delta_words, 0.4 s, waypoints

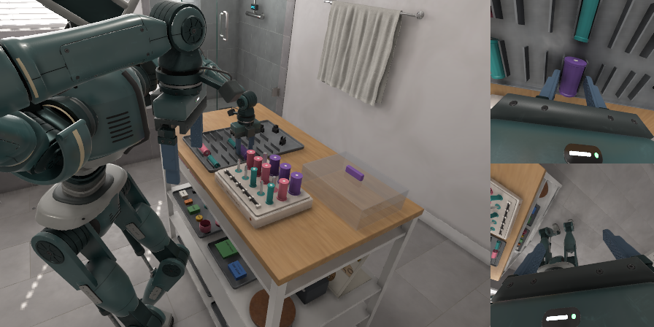R -89 283 463, 0 100 0, -18 0 -98, 110. L 27 627 1100, 1 100 1, 87 -1 49, 45. Base. Camera 662, 2 53 85, 100 -5 0

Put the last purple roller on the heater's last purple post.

R right 0 L left 3 up 21 away 2 tipnear 6 tipright 3 open 1 B500500500
